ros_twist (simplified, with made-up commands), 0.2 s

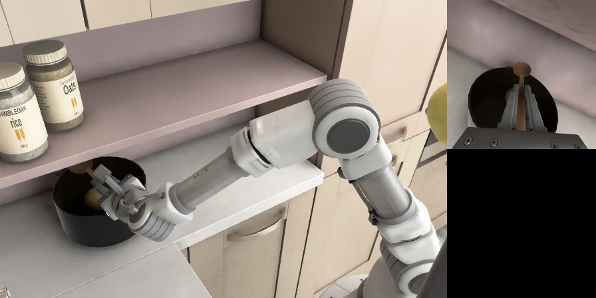R 503 420 1029, 95 9 -31, 19 -94 29, 12. Camera -182 554 1597, 67 -44 -60, -54 -84 1

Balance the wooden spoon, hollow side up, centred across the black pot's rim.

twist: {linear: {x: 0.027, y: 0.010, z: -0.009}, angular: {x: -0.28, y: 0.06, z: 0.24}}
gripper: {position: 0.000}
